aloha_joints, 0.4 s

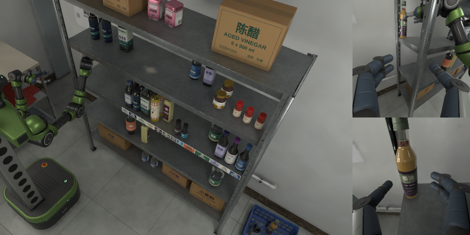R joints -16 67 77 31 -69 81, 863 37 1091, 96 8 -26, 8 -100 0, 79, tips 0 -49 146, 12 48 147, -12 48 147. L joints 35 24 137 105 -99 74, 506 237 977, 84 -53 -8, -53 -85 -1, 74, tips 0 46 146, 12 -45 147, -12 -45 147. Torso joints 272. Base. Camera -392 -1429 2442, 59 32 -74, 56 -83 8
[0.618, 0.413, 2.393, 1.840, -1.732, 1.291, 0.59, 0.000, 0.046, 0.146, 0.012, -0.045, 0.147, -0.012, -0.045, 0.147, -0.285, 1.161, 1.336, 0.543, -1.205, 1.420, 0.63, 0.000, -0.049, 0.146, 0.012, 0.048, 0.147, -0.012, 0.048, 0.147, 0.272, 0.000, 0.000, 0.000]

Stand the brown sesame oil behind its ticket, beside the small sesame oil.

[0.618, 0.413, 2.393, 1.840, -1.732, 1.292, 0.59, 0.000, 0.046, 0.146, 0.012, -0.045, 0.147, -0.012, -0.045, 0.147, -0.283, 1.276, 1.055, 0.588, -1.065, 1.319, 0.64, 0.000, -0.049, 0.145, 0.012, 0.048, 0.147, -0.012, 0.048, 0.147, 0.272, 0.000, 0.000, 0.000]
